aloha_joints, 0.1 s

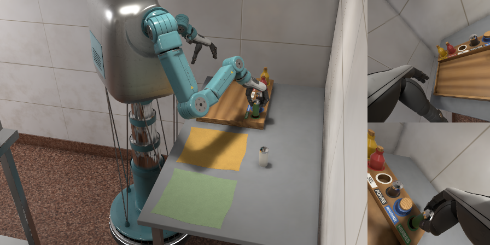R joints 6 31 -21 116 1 -84 54, 424 -290 103, 0 0 -100, 90 -43 0, 21, tips 15 29 124, 21 65 125, 3 64 125. L joints 10 10 -42 129 -13 -100 39, 360 80 167, 1 0 -100, -100 0 -1, 96, tips 15 12 123, 21 -106 124, 4 -106 125. Torso joints 456. Base. Camera -513 -1673 1147, 32 76 -57, 91 -42 -3
[0.181, 0.176, -0.725, 2.257, -0.219, -1.752, 0.675, 1.00, 0.015, 0.012, 0.123, 0.021, -0.106, 0.124, 0.004, -0.106, 0.125, 0.112, 0.545, -0.365, 2.024, 0.021, -1.469, 0.946, 0.21, 0.015, 0.029, 0.124, 0.021, 0.065, 0.125, 0.003, 0.064, 0.125, 0.456, 0.000, 0.000, 0.000]

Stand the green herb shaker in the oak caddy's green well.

[0.181, 0.176, -0.724, 2.257, -0.218, -1.752, 0.675, 1.00, 0.015, 0.012, 0.123, 0.021, -0.106, 0.124, 0.004, -0.106, 0.125, 0.115, 0.540, -0.369, 2.019, 0.017, -1.468, 0.947, 0.06, 0.017, 0.054, 0.115, 0.020, 0.047, 0.119, 0.004, 0.054, 0.121, 0.456, 0.000, 0.000, 0.000]
